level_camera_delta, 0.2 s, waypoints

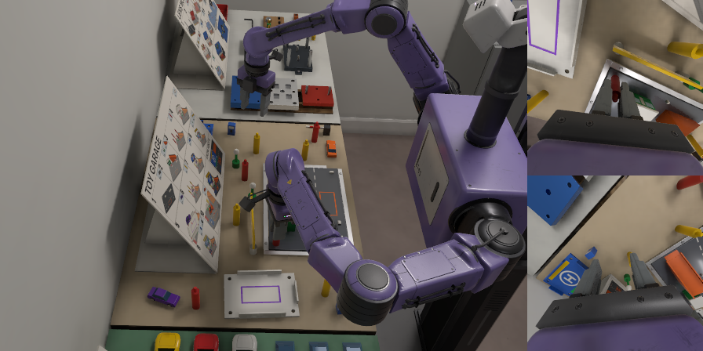R 27 934 1247, 0 100 0, 87 0 -49, 52. L 90 999 845, 0 100 0, -26 0 97, 17. Base. Camera 1058, 4 69 72, 100 -6 0

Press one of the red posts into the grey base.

R499500500500500500500 L500507500500500499483 B500500500
